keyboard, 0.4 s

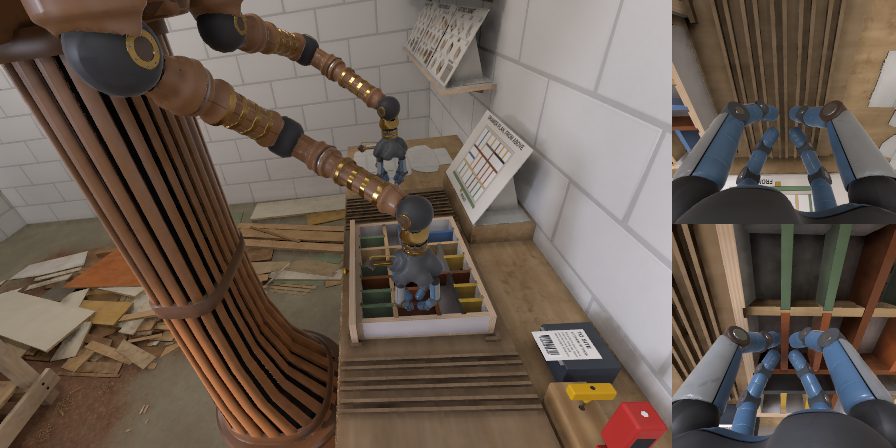R 120 702 627, 0 100 1, 72 -1 69, 23, tips 0 -21 178, 21 3 178, 2 22 178, -21 -1 177. L 139 633 1201, 0 100 0, -66 0 75, 30, tips 0 24 179, 25 0 179, 0 -25 179, -24 0 179. Base. Camera 793, -8 56 82, 99 13 0

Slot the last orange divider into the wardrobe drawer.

R> a6 r73 s11 z16 thumb 0 -5 1 index 4 -1 0 middle 0 4 0 ring -4 1 1 L> x1
